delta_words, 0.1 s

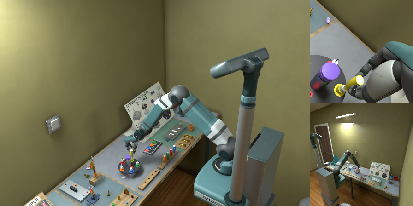R -196 1194 1447, -1 100 -1, -80 0 60, 6, tips 15 31 124, 15 61 125, 7 43 69. Base. Camera 1317, -2 51 86, 100 4 0

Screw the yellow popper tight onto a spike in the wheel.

R near 1 tipaway 4 ccw 7 tipright 3 close 6t500504499i500496499m500500500 B500500500
